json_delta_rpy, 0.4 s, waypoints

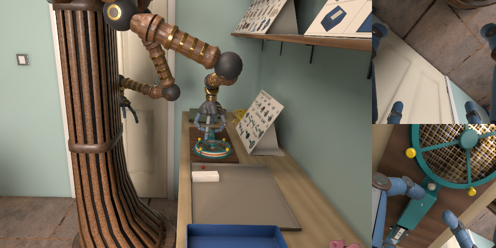R 472 119 77, 1 0 -100, -98 21 -1, 46, tips 0 -33 163, 144 0 159, 0 33 163, -140 0 163. L -117 519 0, 0 0 -100, 0 -100 0, 195, tips 0 110 179, 110 0 179, 0 -110 179, -110 0 179. Base. Camera 337 -1375 611, 0 95 -31, 100 1 2

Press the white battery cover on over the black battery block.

{"right": {"position": {"x": -16.3, "y": -139.4, "z": -0.2}, "rotation": {"roll": -0.5, "pitch": 0.3, "yaw": -24.6}, "thumb": {"thumb_x": 0.0, "thumb_y": -0.4, "thumb_z": 0.2}, "index": {"index_x": 1.7, "index_y": 0.0, "index_z": -1.1}, "middle": {"middle_x": 0.0, "middle_y": 0.6, "middle_z": 0.1}, "ring": {"ring_x": -5.0, "ring_y": 0.0, "ring_z": -4.3}}, "left": {"position": {"x": 0.1, "y": 0.0, "z": 0.2}, "rotation": {"roll": 0.1, "pitch": 0.0, "yaw": 0.0}}, "base": {"forward": 0.0, "left": 0.1, "turn_left": 0.0}}
